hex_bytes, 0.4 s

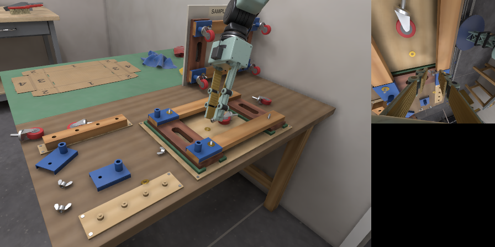R 126 383 672, -19 84 -52, 47 -39 -79, 37. Base. Camera 1297, 4 54 84, 100 -7 0

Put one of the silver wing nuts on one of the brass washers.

5965657CF9CEE0487AD8F800800800
